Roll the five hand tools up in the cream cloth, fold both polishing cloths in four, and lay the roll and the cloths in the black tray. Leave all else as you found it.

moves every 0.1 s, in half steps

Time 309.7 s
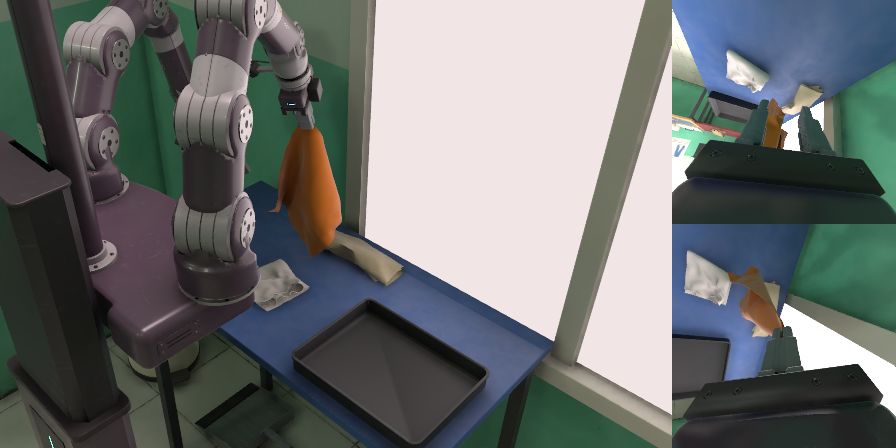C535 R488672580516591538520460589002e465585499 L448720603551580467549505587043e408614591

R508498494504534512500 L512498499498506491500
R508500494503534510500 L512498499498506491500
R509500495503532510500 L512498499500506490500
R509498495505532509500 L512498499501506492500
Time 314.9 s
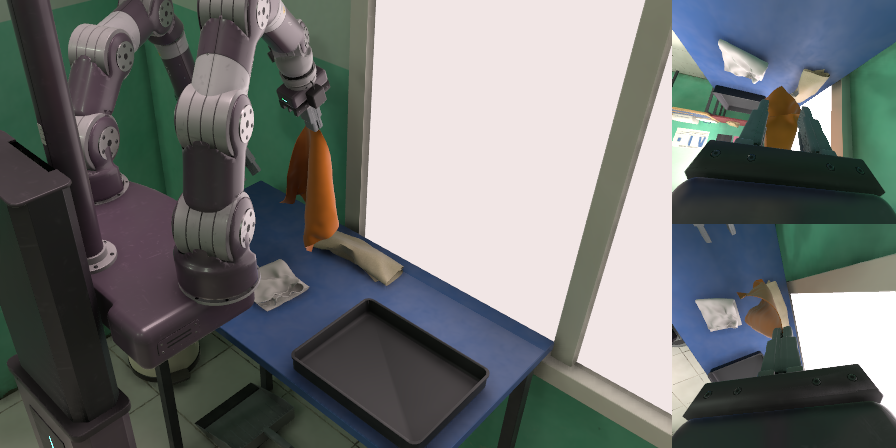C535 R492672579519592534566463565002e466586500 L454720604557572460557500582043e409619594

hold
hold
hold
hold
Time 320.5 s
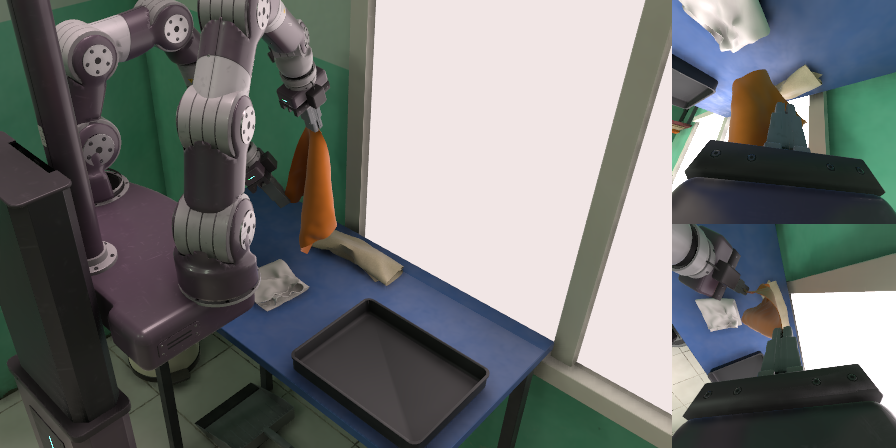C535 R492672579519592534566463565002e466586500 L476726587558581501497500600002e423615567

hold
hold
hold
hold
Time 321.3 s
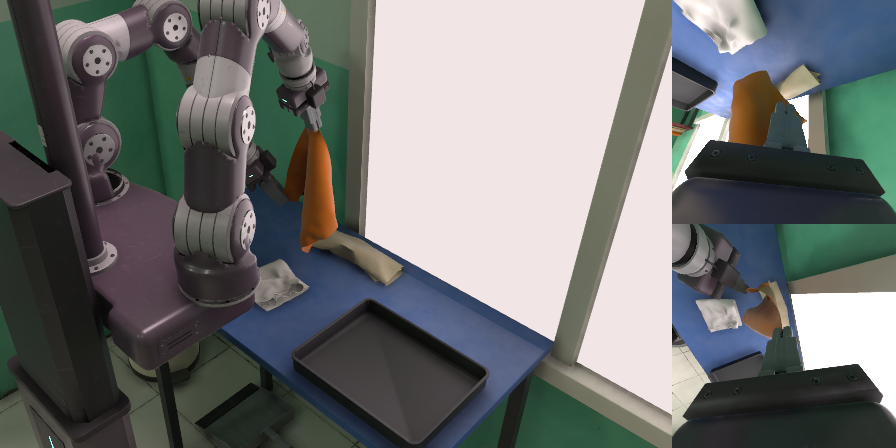C535 R492673579518592534566463565002e466586501 L475725588557582502499498600002e422614567

R492502509502500506500 L470478533514514515500
R491504512502500506500 L467474539516518518500
R491504512504500505500 L465472540516518518500
R491504512504500505500 L465474540516518518500
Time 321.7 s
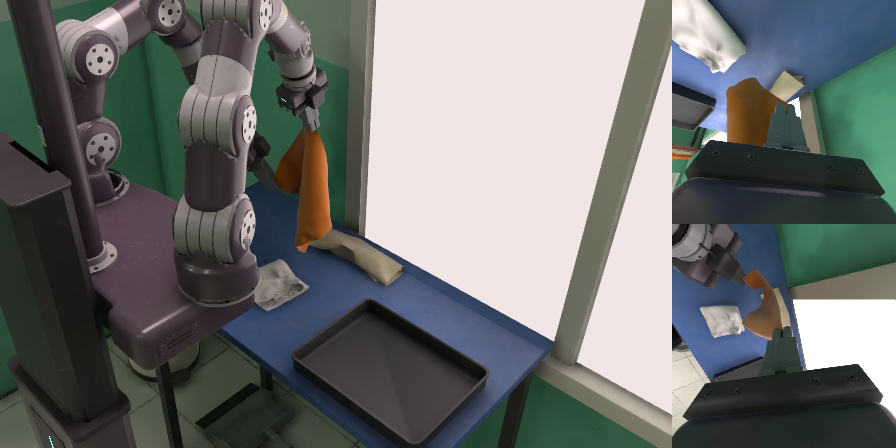C535 R490674582515592536568464564002e466587503 L468720596548588505512488598002e419608569

R491504512502500506500 L465474540516518518500
R491506512502500506500 L465472540518518519500
R491506512504498505500 L465472543518518519500
R491508512504498505500 L465472543518518519500
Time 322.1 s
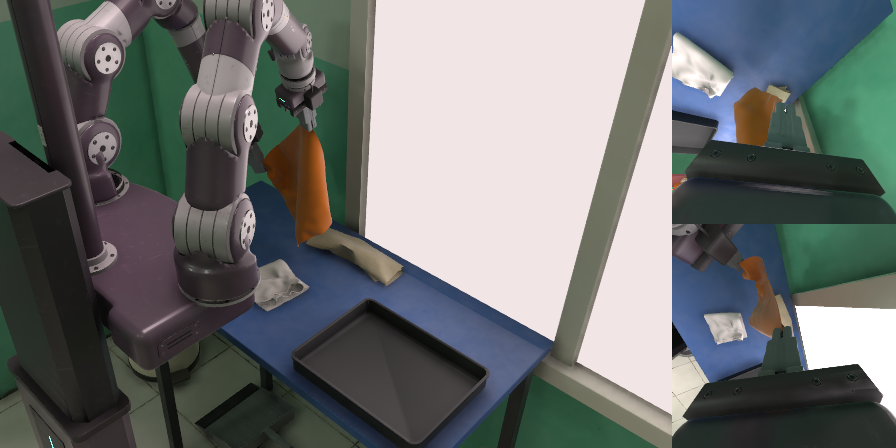C535 R488675585511592537569466564002e467588505 L460714605537592510528479594002e418601572

R490510513502500506500 L466472541515518519500
R490512513502500506500 L468474543513516520500
R490514516503500508500 L468476543512514521500
R490516516502498509500 L468474543512512521500
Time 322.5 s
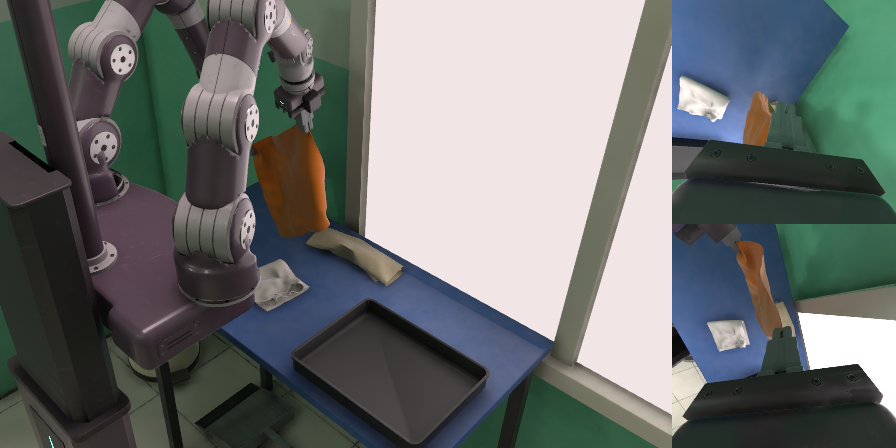C535 R486678589507592539570468564002e468591508 L453709615525596515543475587002e417596574

R488518514501498507500 L468474543512512521500
R488518514502500506500 L466474544512512521500
R487522515503500508500 L466472547513512523500
R488522517502498509500 L466472547513514523500
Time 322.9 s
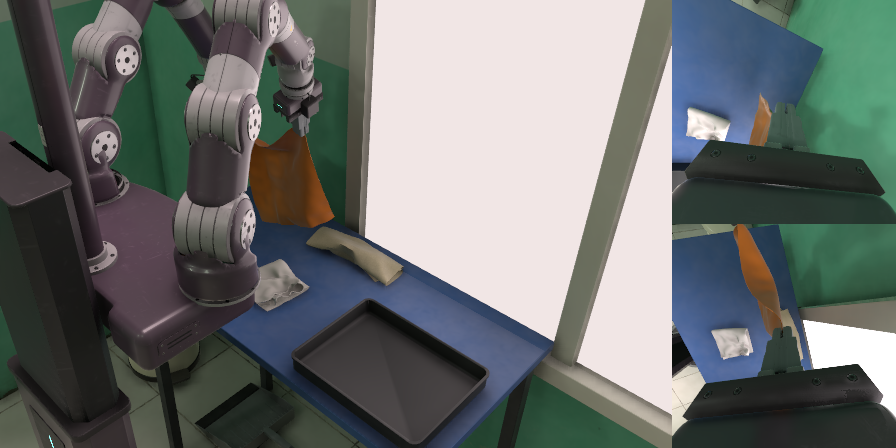C535 R484683593501592540571471564002e469594513 L446703625512597521554476580002e415594575

R488522517502498509500 L467476546513514523500
R483526521502498509500 L466478547511512524500
R478530524503498510500 L464480548511510524500
R475534527501498512500 L464484548513510523500
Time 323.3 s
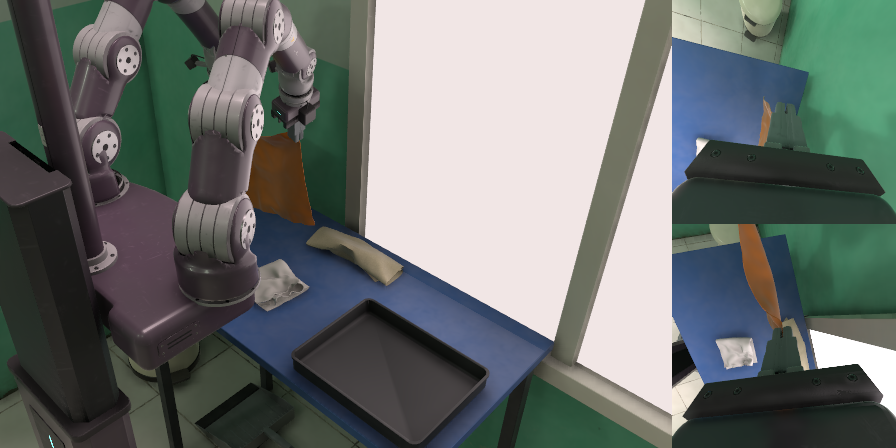C535 R480689598494591540572476565002e470599519 L439699636498596529565480573002e414595576

R475532527501498512500 L468488543512508521500
R482522519502498509500 L476492531510506515500
R487512510501498504500 L484494518507504512500
R494504502 L491496507
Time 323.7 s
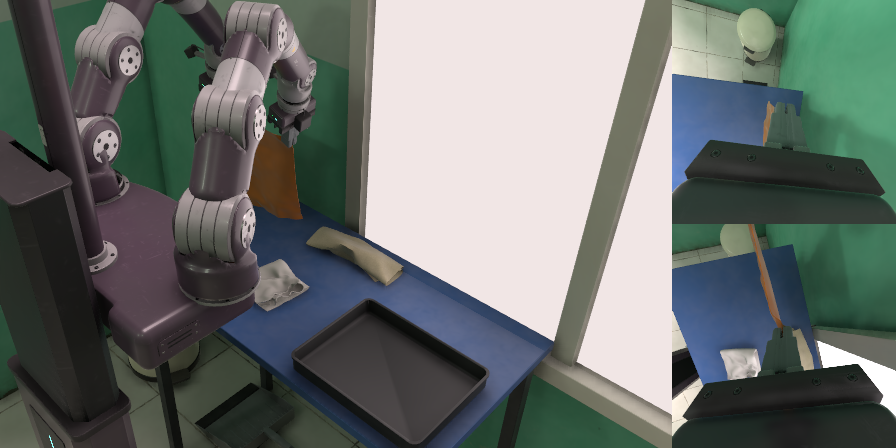C535 R476695603488591540573480566002e470604524 L433698644488593535571483568002e415597578

R498500497501500502500
hold
R500498497
hold
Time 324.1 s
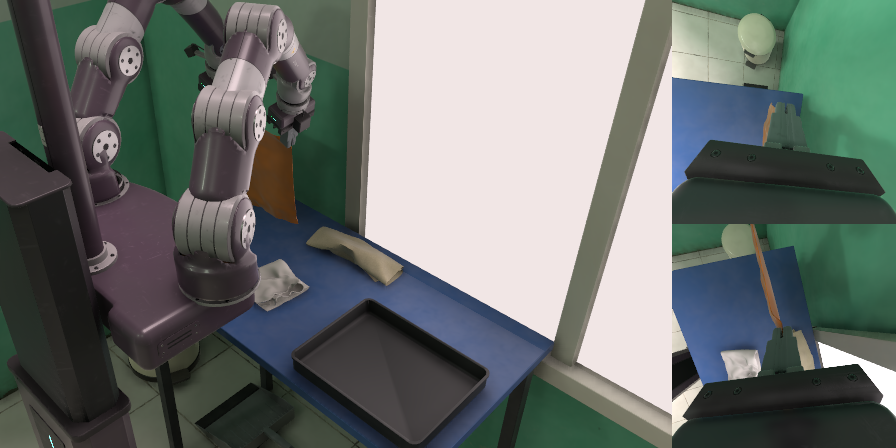C535 R476695603488591540573481566002e470604524 L433698644487593536571484568002e415597579

hold
hold
hold
hold
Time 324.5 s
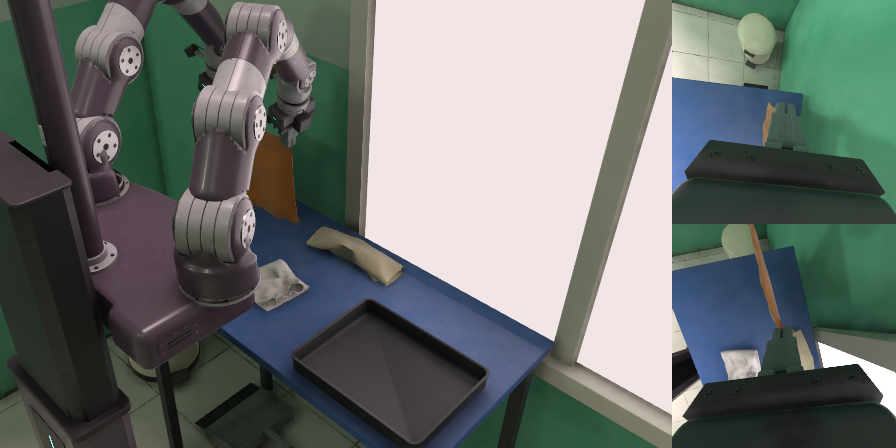C535 R476695603488591540573481566002e470604524 L433698644487593536571484568002e415597579

hold
hold
hold
hold
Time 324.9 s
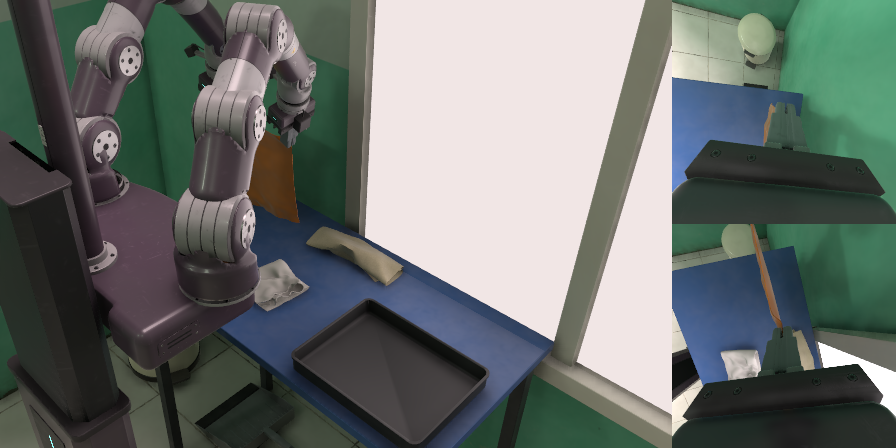C535 R476695603488591540573481566002e470604524 L433698644487593536571484568002e415597579

hold
hold
hold
L500498497
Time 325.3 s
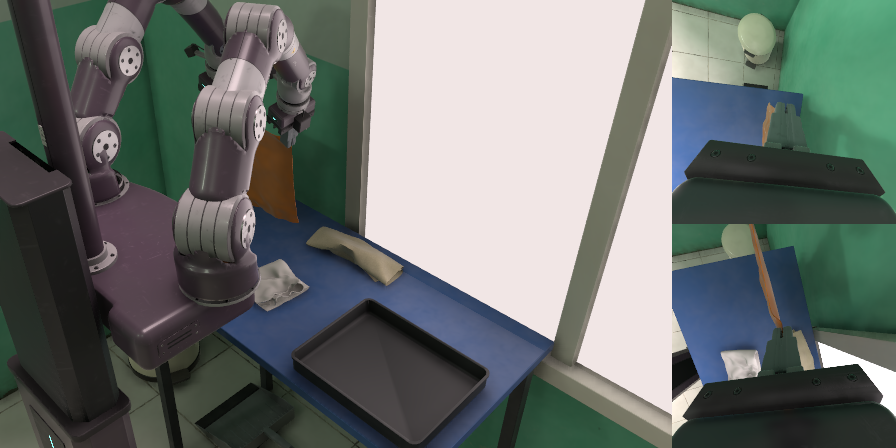C535 R476695603488591540573481566002e470604524 L433698644487593536571484568002e415597579

R500504497498498501500 L500502497
R499514496 L500508497
R498528497497498502500 L499516496498500501500
R498538497495498504500 L499522496
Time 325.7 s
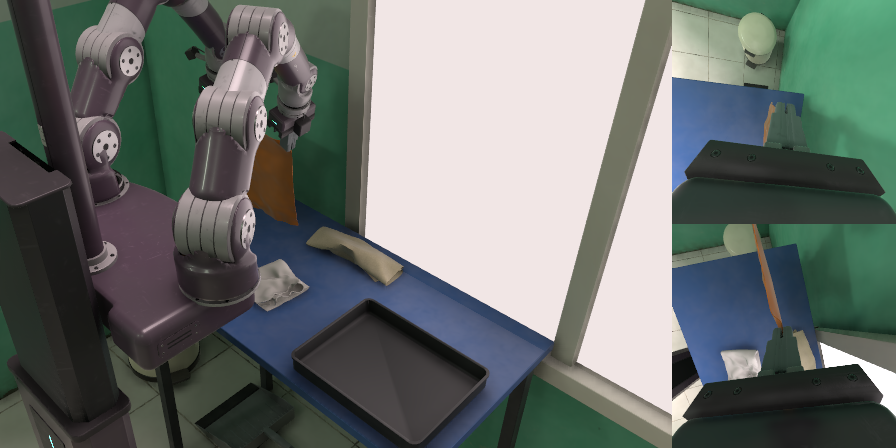C535 R475699603486591539572483567002e471606526 L433700644487593535571484568002e415598580

R495544494495498504500 L497528492498500504500
R491544489497496505500 L493530488498498504500
R485540481495496507500 L485528481495498504500
R479534473492496506500 L477526474494498505500
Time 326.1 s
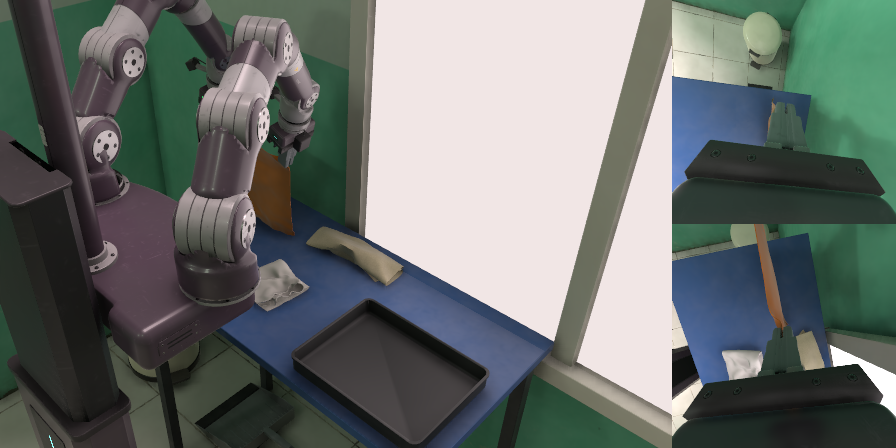C535 R474708602481592535571488569002e472611529 L431707642484593533571488569002e417601582

R473530468492496506500 L471526467493496508500
R470524465495496507500 L469524463493496508500
R470522465495496507500 L470522465492498506500
R470522465494496505500 L470524465492498506500
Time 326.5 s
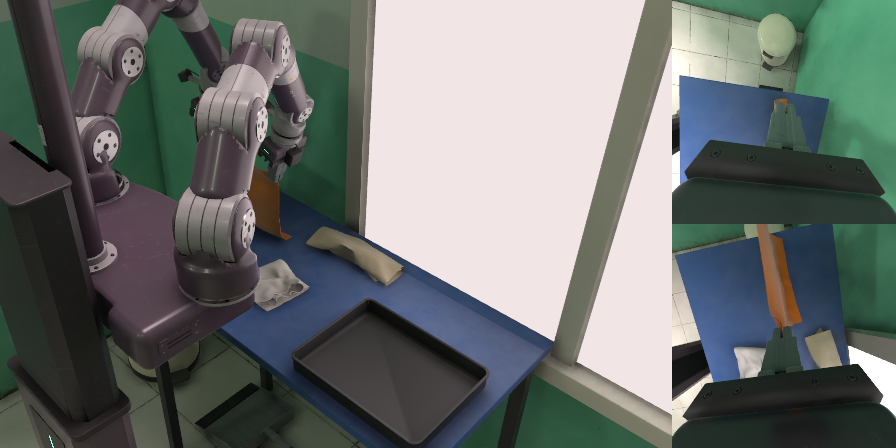C535 R467715595476593530569495572002e471613530 L425712635479594527570495571002e417602583

R472524464492496506500 L470524465495496507500
R471524467493498508500 L469524463495496507500
R470526465495498507500 L470524462492496506500
R473524465494496505500 L472524464492498506500
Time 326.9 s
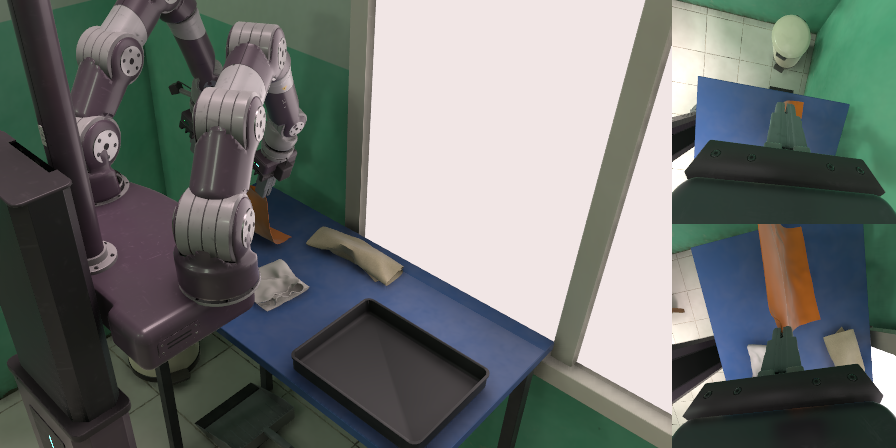C535 R461720588472593525568501573002e469614530 L418718628474594522568501573002e416604584

R473524465494496505500 L471526467495498507500
R471526467495496507500 L471526467495496507500
R471528467495496507500 L471526467494496505500
R474526467494496505500 L470526465494498505500
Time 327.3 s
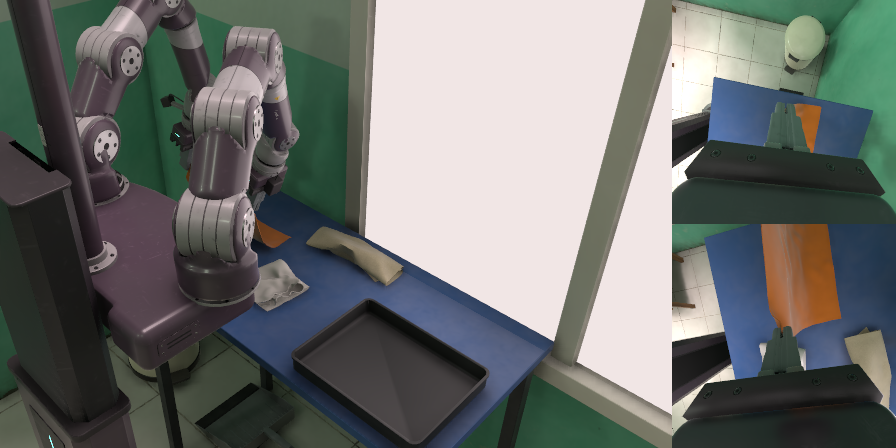C535 R455727581467592520565507575002e468616531 L412724621470594517566507575002e416607586

R474526467494498505500 L471526467495498507500e504518518
R471528467494498505500 L471528467495498507500e504518518
R473528468497498505500 L473528468495498504500e501520517
R474528467498498504500 L474528467495498504500
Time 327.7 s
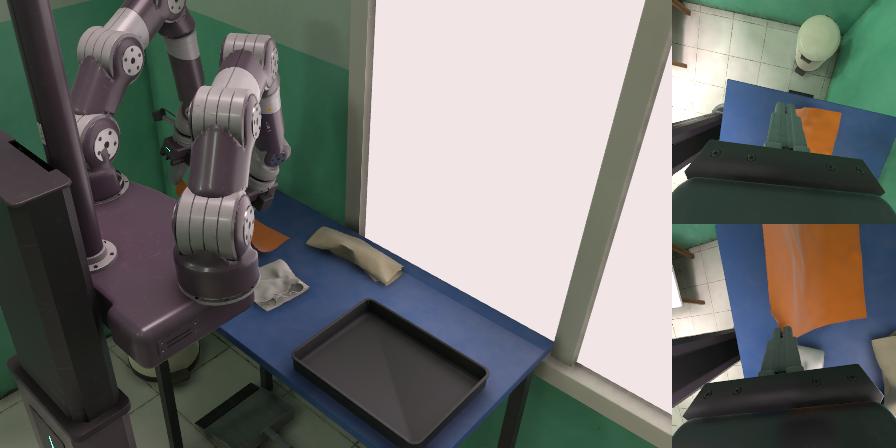C535 R449733575464592515564513576002e466620533 L406731615466593513565513575002e417610590

R475526468497498502500 L474526467
R477524470497498502500 L475524471498498504500
R483518478497498502500 L483518478
R489512486 L489510486498498501500
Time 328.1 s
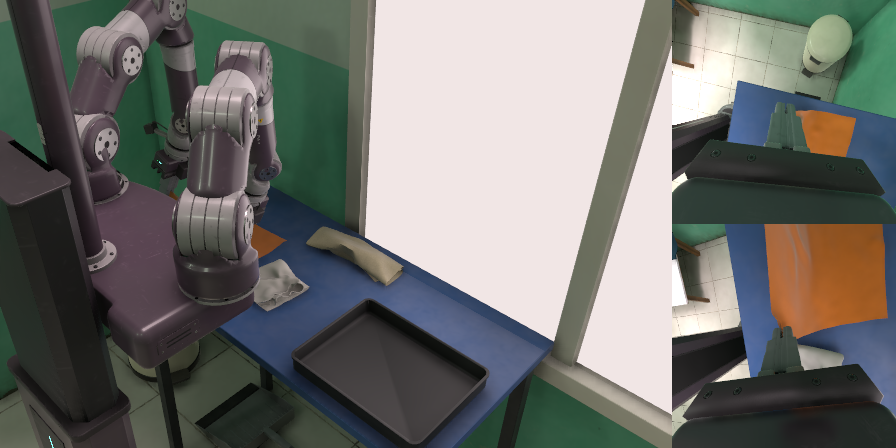C535 R444738570462592513562515577002e464623533 L401737609464593511563515576002e416615592

L495504491
L498500494498500501500
hold
hold
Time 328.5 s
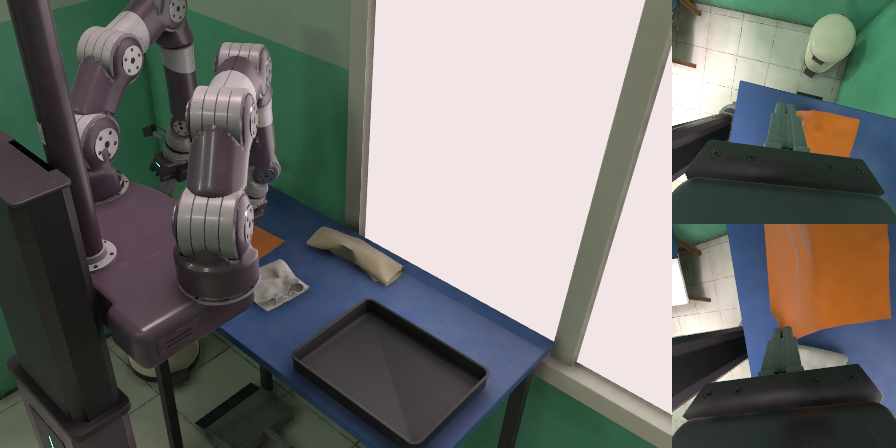C535 R443739569462592512562516577002e463624533 L400737609464593510563516576002e416615592

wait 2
R504500502 L503500500
R509502508500498500500 L507502505502498499500
R516504518500496500500 L511504514500496497500
R524506527502496499500 L516508520500494497500
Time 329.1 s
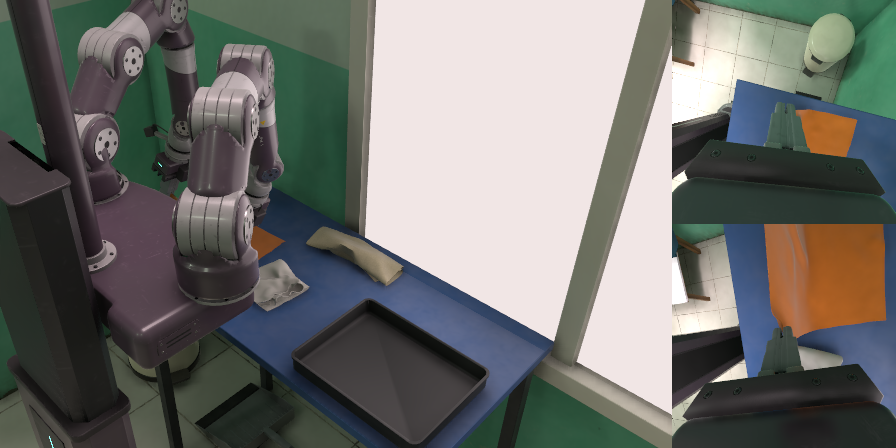C535 R445740571461592511561516577002e465625535 L401738610464593510562516577002e417616593

R526508533502494496500 L518510524500494497500
R529508533 L520510525500494497500
R527508532500496497500 L520512525
R526510533 L521512527502496499500
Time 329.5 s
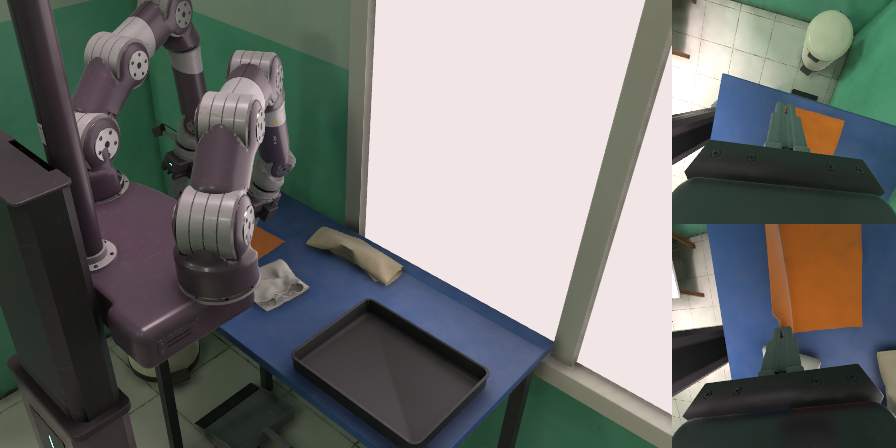C535 R451742579463592510558515580002e468629538 L405741616465593508559515579002e418620596

R526512533500498500500 L522514528
R527514532 L523516530500500500500
R526516530 L523516530498500501500
R525518532500500500500 L523516530
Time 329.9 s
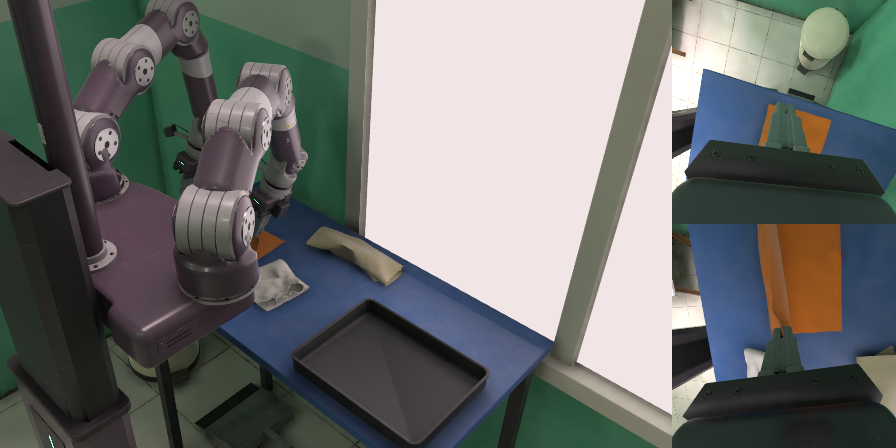C535 R456745586463592509558515580002e471636541 L410744622465593508558515580002e421625598

R523520530 L523520530
R522522528501498502500 L522522528500500500500
R521524527500498503500 L521524527498500501500
R523526526 L521526527
